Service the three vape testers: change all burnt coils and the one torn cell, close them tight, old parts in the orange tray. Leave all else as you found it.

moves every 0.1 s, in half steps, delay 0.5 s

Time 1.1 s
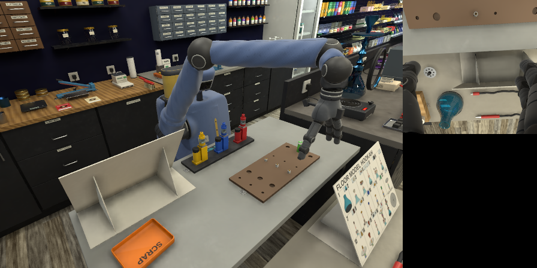C530 R600609418500600500585500553152t500408677i515590678m485590678e501535476

R501498504
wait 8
R500496502500498500500t500501500i500499500m500499500
R500494502500484500500t500509500i500491500m500491500e507496515
R501490504500472500500t500512500i500488500m500488500
R499492506500480500500t500511500i500489500m500489500e503492520
R501496504t500509499i500490499m500490499e501496508
Rt500507500i500489500m500489500e504502497
Rt500506500i500489500m500489500
Rt500506500i500489500m500489500
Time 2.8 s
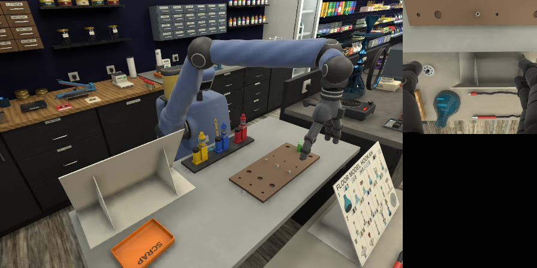C530 R600608418500600500577500564139t500418677i515580679m485580679e501534479

Rt500507500i500489500m500489500
R501494504t500507500i500489500m500489500
R500488502t500508500i500489500m500489500e506494497
R500482502t500508500i500489500m500489500e505486495
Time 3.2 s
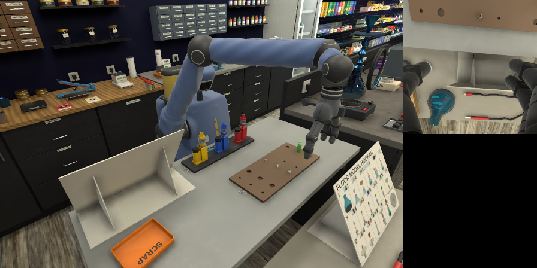C530 R600608418500600500577500564118t500427677i515567678m485567678e501533481

R501476504t500509499i500488496m500488496e505480495
R501470504t500509499i500488491m500488491e505476495
R501464504t500509500i500488486m500488486e506470497
R500458502t500509500i500488485m500488485e508466499
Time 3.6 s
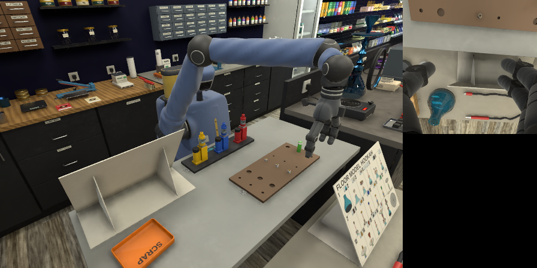C530 R600606418500600500577500564096t500436677i515554678m485554678e501533481

R500452502t500512493i500489490m500489490e511464502
R501446504t500512489i500497495m500497495e513462506
R501452504t500512485i500497499m500497499e509462503
R499456504t500512488i500497500m500497500e508464499
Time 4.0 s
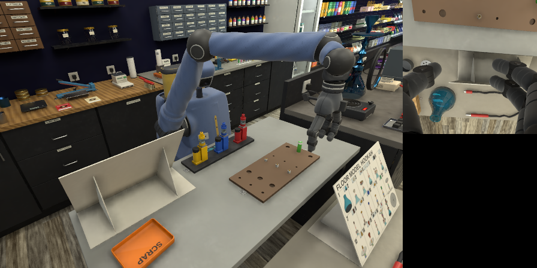C530 R600601418500600500577500564072t500445676i515540670m485540670e500526481

R498458502t500509492i500497500m500497500e508464497
R500458502t500503501e508464497
R501458504i500495498m500495498e508464497
R501456504t500495502i500499500m500499500e508464499
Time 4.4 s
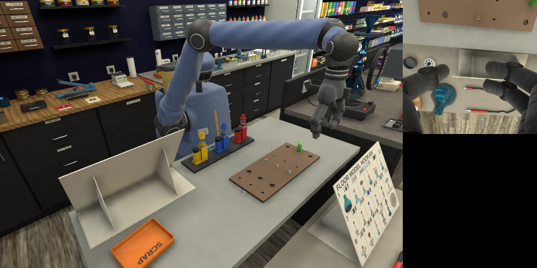C530 R600589418500600500577500564047t500462664i515531660m485531660e501518482

R501458504t500501497e506464497
R501460504t500506496i500501501m500501501e505464495
R501458504t500511495i500497499m500497499e508464497
R500458502t500513495i500493497m500493497e508464497
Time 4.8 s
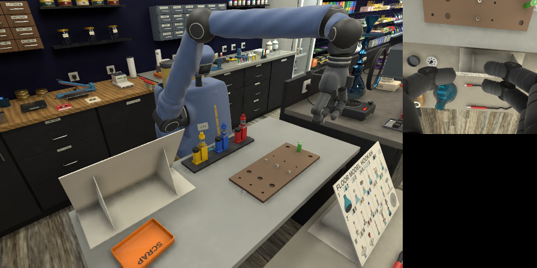C530 R600582418500600500577500564039t500467661i515528660m485528660e501509482

R501458504t500499500i500502500m500502500e506464497
R501460504t500495502i500504501m500504501e506464497
R501458504e508464497
R501454504e508462499
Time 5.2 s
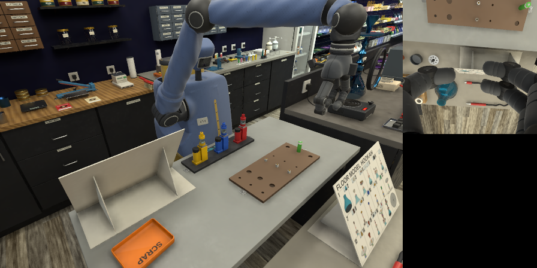C530 R600572418500600500577500564030t500473657i515526659m485526659e501500482

R501456504e508464497
R501456504e508464497
R500458502e508464497
R500458502e508464497
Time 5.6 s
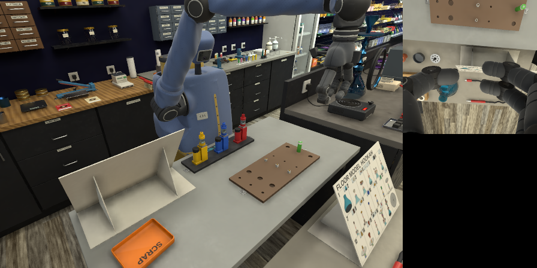C530 R600563418500600500577500564035t500471658i515528660m485528660e501491482

R501458504e508464497
R501458504e505464495
R501458504e505464495
R501456504e508464499
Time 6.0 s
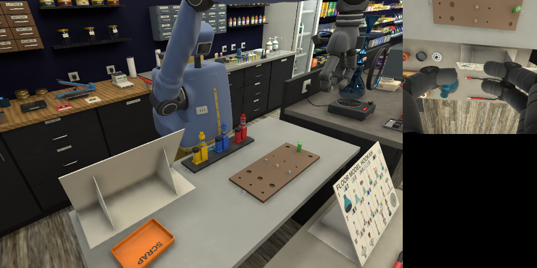C530 R600555418500600500577500564036t500470659i515528660m485528660e501483482

R501456504e508464499
R501458504e507464495
R501458504e507462495
R499456504e508462497
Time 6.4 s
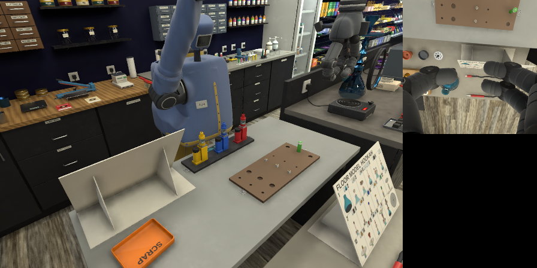C530 R600546418500600500577500564036t500470659i515528660m485528660e501474482

R499454504e508462499
R501456504e508464499
R501458504e510464498
R501458504e508466497
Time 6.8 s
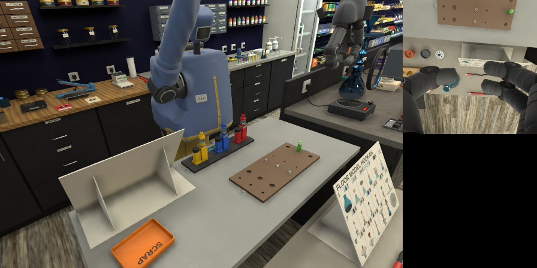C530 R600538418500600500577500564036t500470659i515528660m485528660e501465482

R501460504e507466495
R501460504e508466497
R501460504e508466497
R501458504e510464498
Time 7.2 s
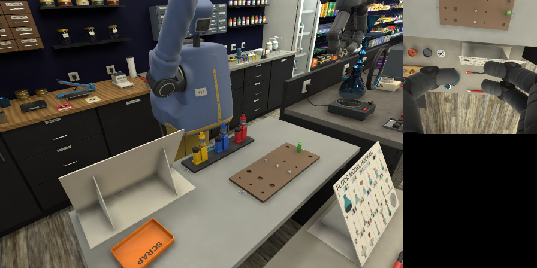C530 R600529418500600500577500564036t500470659i515528660m485528660e501456482

R501456504e510464496
R501456504e508464497
R501460504e507464495
R501466504e504466489
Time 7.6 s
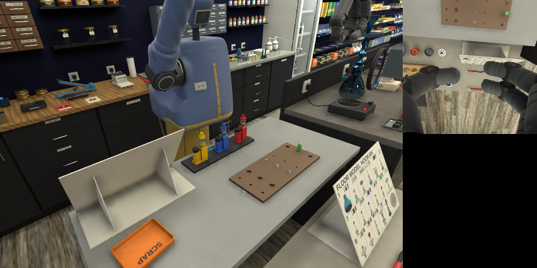C530 R600521418500600500577500564036t500470659i515528660m485528660e501448482

R501472504e502470486
R501480504e505480491
R501486506e508492497
R501492506e510502498
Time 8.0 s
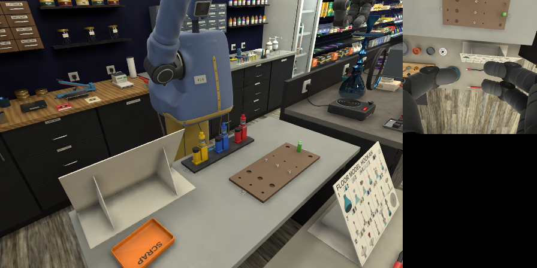C530 R600511418500600500577500564036t500470659i515528660m485528660e501439482

Re510504498
hold
hold
B497500499
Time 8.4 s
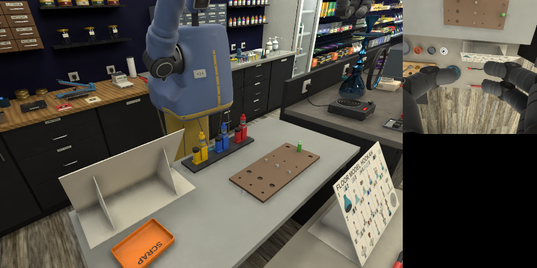C530 R600508418500600500577500564036t500470659i515528660m485528660e500433481

B487501495
B472502490
B459504485
B450505482
B444505479
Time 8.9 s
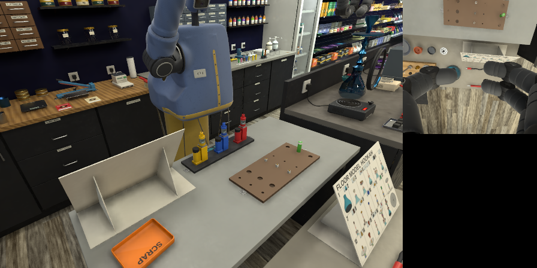C530 R600508418500600500577500564036t500470659i515528660m485528660e500433481

B444505479
B450504482
B460503486
B474502490
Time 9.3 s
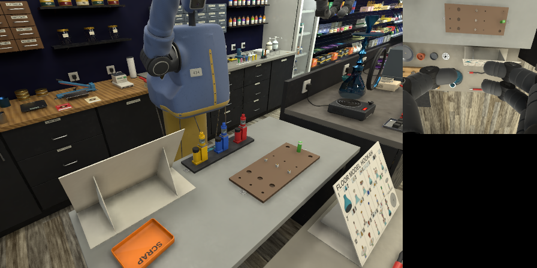C530 R585507428500600500579500561036t500470659i515528660m485528660e487432496

B489501495
hold
hold
hold
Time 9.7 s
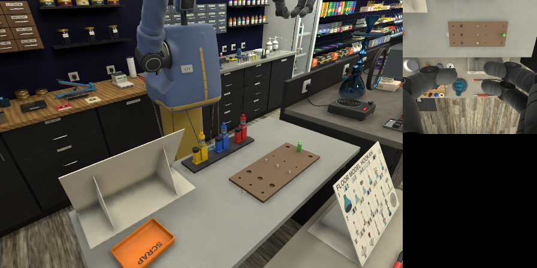C530 R567507443500600500582500557036t500470659i515528660m485528660e475434514

hold
hold
hold
hold
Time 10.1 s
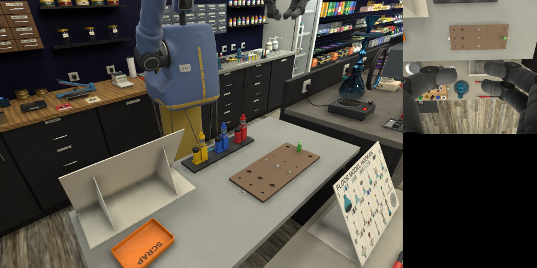C530 R566509442500600501583500556036t500470659i515528660m485528660e473434516

R501506506
R491532530
R481562554500498500500
R473578566
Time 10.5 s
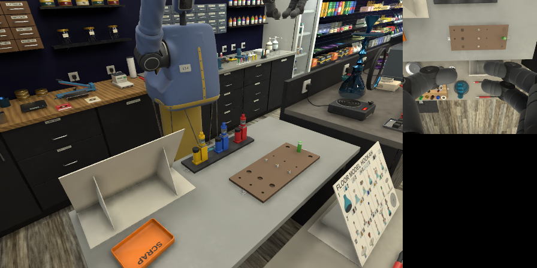C530 R565507444500600500583500556036t500470659i515528660m485528660e472433516

R474584570500496500500e428516437
R478584571e437520444
R482584572e448526444
R480584571502498500500e454530445
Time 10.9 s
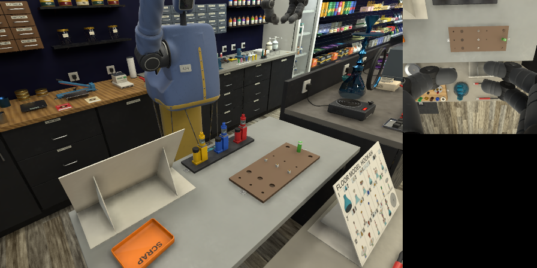C530 R563515449500600500583500556036t500470659i515528660m485528660e464433510

R477584567502496500500e460530448
R475584567e469532451
R475582567502498500500e476534454
R478584569502498500500e482534456
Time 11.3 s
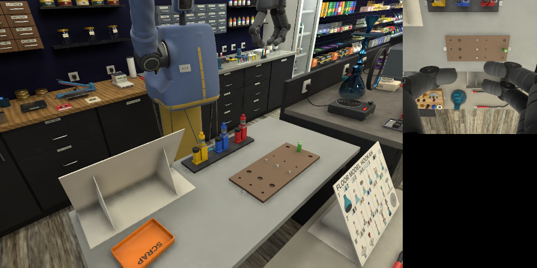C530 R558534463500600499582501558036t500470659i515528660m485528660e449437499

R480584569
R478584569500498500500
R478582569500496500500e500534464
R475584567502496500500e506534466
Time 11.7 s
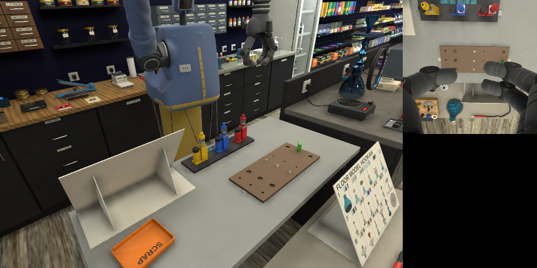C530 R552553477500600500581501559036t500470659i515528660m485528660e442443489

R477582567e511534468
R480572560502498500500
R484558549
R491532528
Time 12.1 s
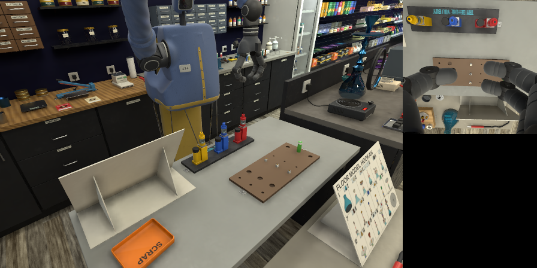C530 R548571491500600499579501561036t500470659i515528660m485528660e442449482

hold
R501496504
hold
hold
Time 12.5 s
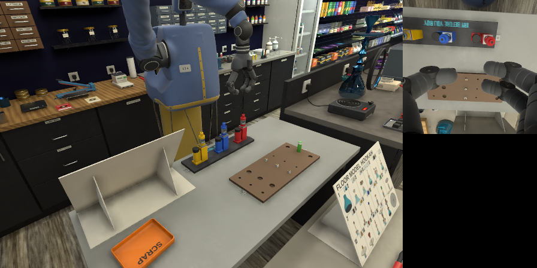C530 R543589504500600500578500562036t500470659i515528660m485528660e446455477

hold
R503498504
R503496506
R501496506
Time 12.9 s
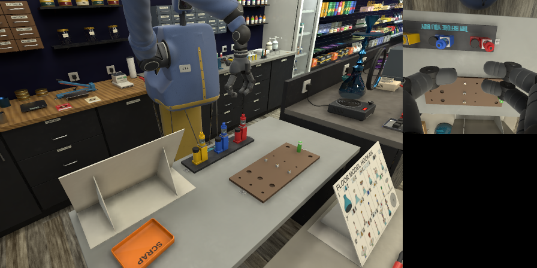C530 R543589504500600500578500562036t500470659i515528660m485528660e446456476

hold
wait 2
R506506511498506500500
R511516518498516500500
R517534526498532500500e534522486
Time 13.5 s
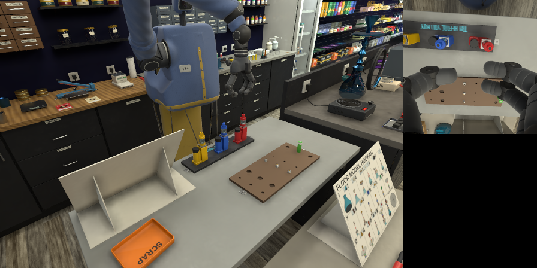C530 R543589505500600500578500562036t500470659i515528660m485528660e446456476

R519552529500548498500e543534480
R520566533500562500500e554548472
R520572533500572500500e558558472
R520570531500566498500e554558474
R517562527500554498500e547552478
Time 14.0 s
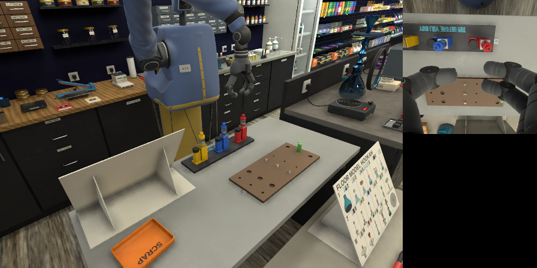C530 R544591507500600500583500555036t500470659i515528660m485528660e451458475

R509548519500536498500
R506536511500520500500
R503518506
R501506504
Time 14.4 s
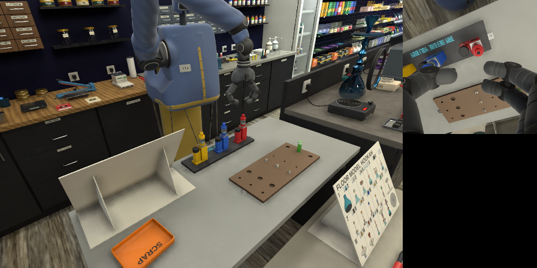C530 R549608514500600500600500505036t500470659i515528660m485528660e463469470

hold
hold
R503514506t500504500i500496500m500496500
R503534506500502498500i500499500m500499500
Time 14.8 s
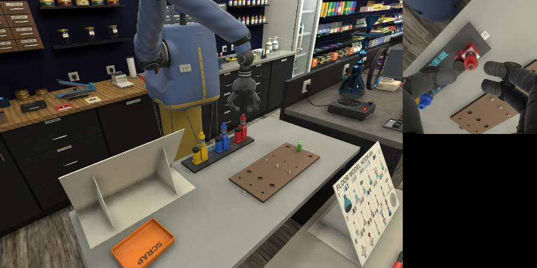C530 R551616516500600500599500487036t500470659i515528660m485528660e469475468

R501540504t500506498i500497499m500497499
R500534502t500500499i500499500m500499500e513522494
R501524504498500500500t500502499i500497499m500497499e514512498
R501514504t500504499i500495499m500495499
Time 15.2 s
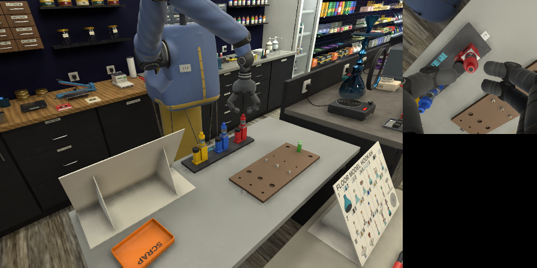C530 R550617516500600500599500487036t500470659i515528660m485528660e470476467

Rt500500501i500499501m500499501
Rt500501500i500499500m500499500
Rt500502500i500498500m500498500
Rt500506498i500495498m500495498
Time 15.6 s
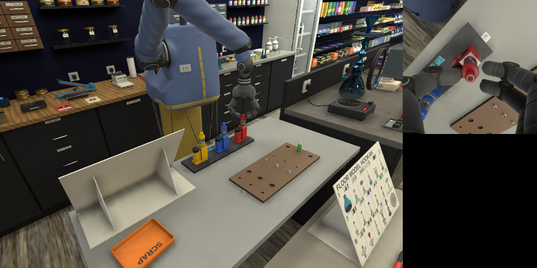C530 R551625516500600500599500487029t500475657i515526659m485526659e474481466

Rt500507497i500494498m500494498
Rt500507497i500494498m500494498
R503498504
Rt500506498
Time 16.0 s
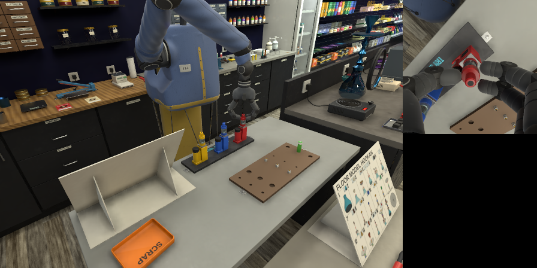C530 R550626517500600499599500487024t500477658i515523659m485523659e474482465

Rt500507498i500495499m500495499
hold
Rt500507497
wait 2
R503500504500476500500i500495498m500495498
R503500504500450500500
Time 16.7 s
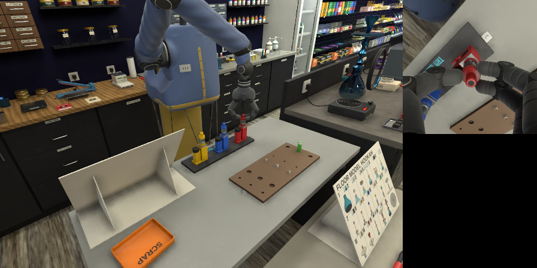C530 R550626517501600499599499486017t500479658i515519659m485519659e474481465

R503500504500426500500e504486511
R503500504500410502500
R501500504498402502500e507480517
R501500506500400500500
R501500506500400500500e505480515
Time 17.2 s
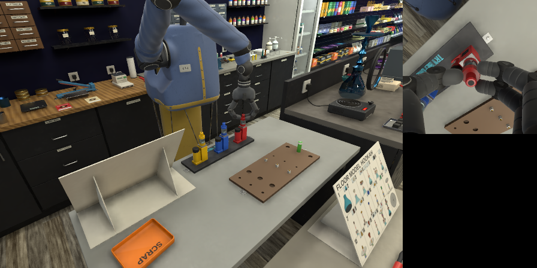C530 R550626517501600500600499504017t500479658i515519659m485519659e474481466

R501500506500398500500
R501500506498400502500e511480518
R501500506498398502500e512480520
R499500506498400500500e510478521
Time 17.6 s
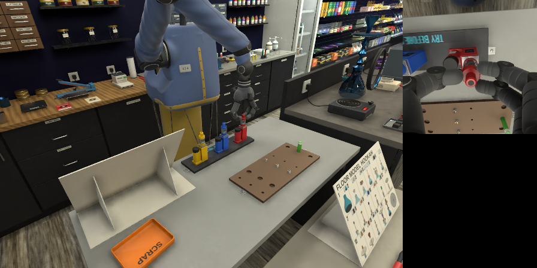C530 R551626516501600500574500567017t500479658i515519659m485519659e475477469

R499500506500400500500
R499500504500398500500e507482519
R499500504500400500500
R499500506498400500500e510480523
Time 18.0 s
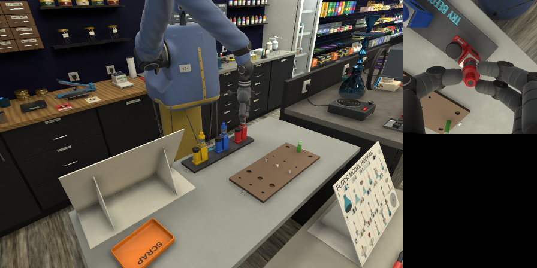C530 R551626516500600500509500600017t500479658i515519659m485519659e476471474

R499500504498398500500
R499500504500400500500e510482523
R499500504500400500500
R499500504500400500500e510482521
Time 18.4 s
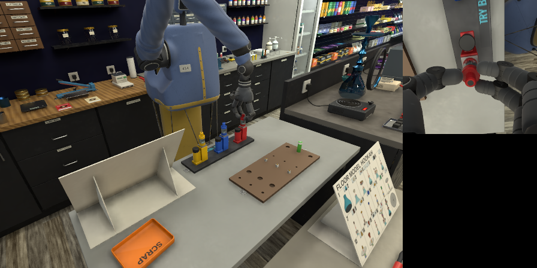C530 R551626517501600500440500580017t500479658i515519659m485518659e478467478

R499500504500400500500
R499500504500400500500e510484523
R498500502498400500500
R498500502498400500500e510484525
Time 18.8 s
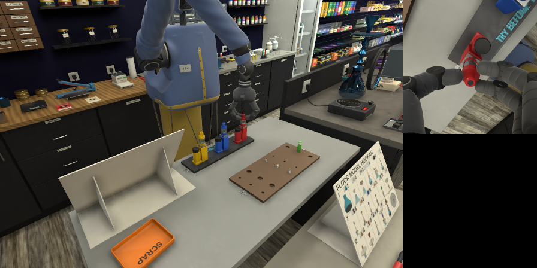C530 R551626517501600500402501518017t500479658i515519659m485518659e480462483

R498500502500400500500e508484523
R498500502500400500500
R498500502500400500500e510486523
R498500502500400500500
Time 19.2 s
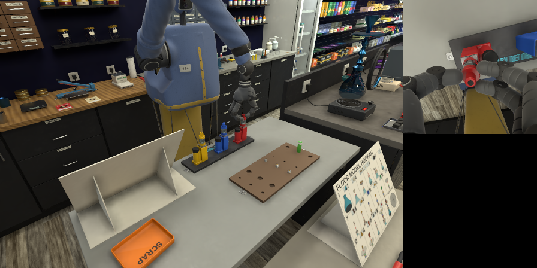C530 R551626517500600500416500446017t500479658i515519659m485519659e482458489

R500500502500400500500e512486524
R500500502500410500500e502502498
R500500502500424500500e494514477
R500500500500446500500t500503499i500497499m500497499
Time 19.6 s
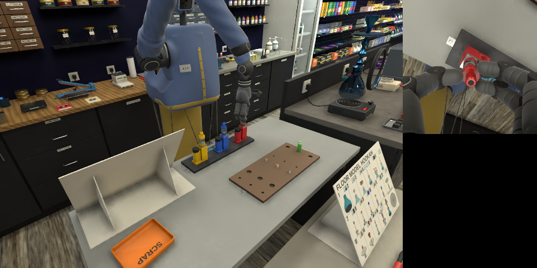C530 R551626517500600499474499403017t500479657i515519659m485519659e484454495

R500500502500470502500t500499500i500500499m500501500
R502500502500500502500t500498500i500502500m500502500
R502500502500532500500t500497500i500503500m500503500
R500500502500562500500i500503500m500503500
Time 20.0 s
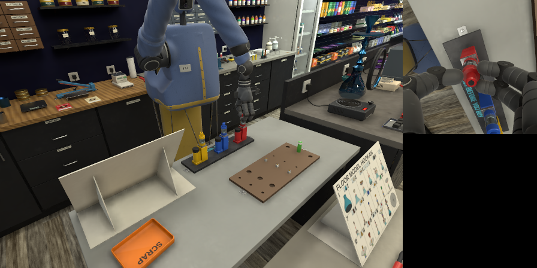C530 R550626517501600499539499408017t500479657i515519659m485519659e484453496

R500498502500584500500e489518473
R500498502500594500500t500499500
R501498504500598500500i500501500e491520473
R503498504500598500500
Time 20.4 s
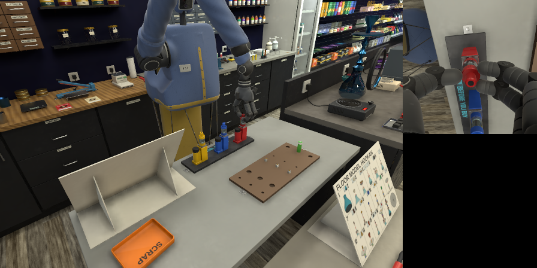C530 R551626517500600500536499407022t500476658i515521659m485521659e484454495

R501498504498596500500
R501500504500596500500e492522475
R500498502500596500500m500501500
R500498502500598500500i500501501m500501501
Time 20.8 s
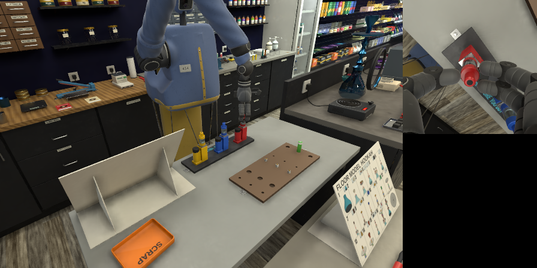C530 R551626517500600500467500405025t500475658i515522659m485522659e482457489

R501498504500598500500e494522475
R500500502498596500500
R501498504498596500500
R501498504500596500500t500500501e492524475
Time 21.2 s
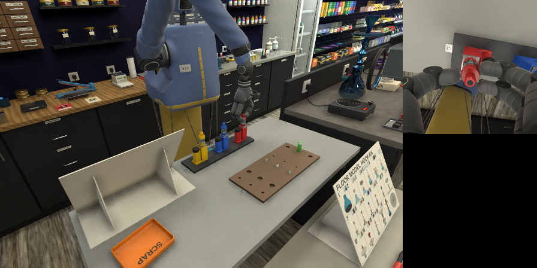C530 R550626517500600500413500451026t500475658i515523659m485523659e480461484

R500498502500598500500
R500500502500598500500e494524479
R500500502500598500500t500501500
R502498502500596500500e495524481
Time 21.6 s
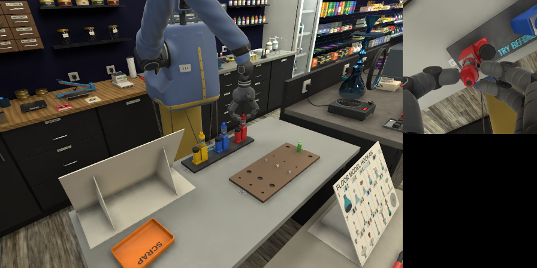C530 R551626517501600499401501512026t500475658i515523660m485523660e478466479

R503498504500596500500
R501498504500596500500e495524481
R500498502500596500500
R501498504500596500500e497524482
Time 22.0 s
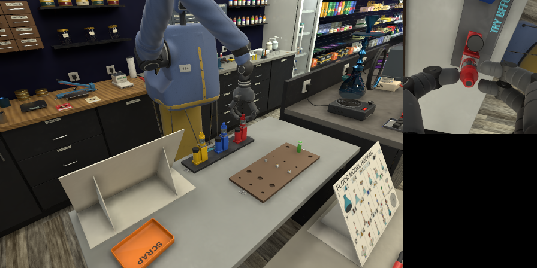C530 R550626517501600500434501575027t500474659i515523660m485523660e476471474

R501500504500596500500
R501498504500596500500e495524483
R500498502500598500500t500500499
R500498502500598500500e495522485
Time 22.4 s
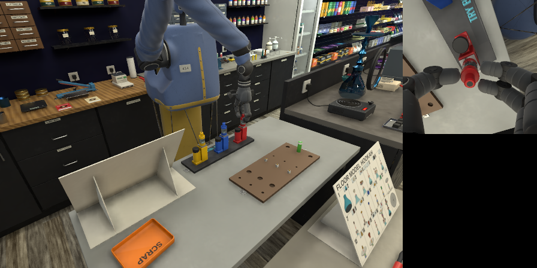C530 R551626517501600500510500600026t500475659i515523660m485523660e475475470

R500500502500598500500
R503498504500598500500e497524484
R501498504500594500500t500500501
R500498502500582500500m500501500e496520489
